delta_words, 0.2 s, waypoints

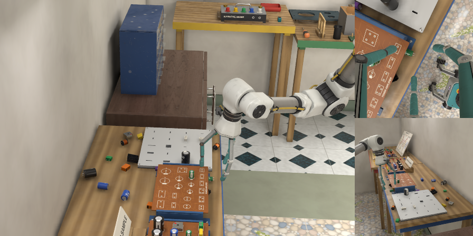R 154 984 1583, -17 98 13, 98 18 -12, 87, tips 0 -48 206, 45 26 207, -43 25 208. Base. Camera 1033, 1 45 89, 100 -2 0

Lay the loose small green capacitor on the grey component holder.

R right 0 close 40t500528497i482489498m516491498 B500500500
